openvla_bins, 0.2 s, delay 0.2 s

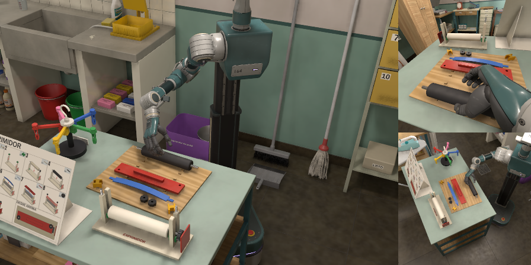R -142 65 1871, 55 81 18, -45 47 -75, 55, tips 15 12 124, 21 81 125, 4 82 125, -12 82 122, -28 84 110. Base. Camera 1171, 2 -83 -55

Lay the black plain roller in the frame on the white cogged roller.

129 133 130 129 128 131 144 128 128 128 128 128 128 128 128 128 128 128 128 128 128 128 128 128 128
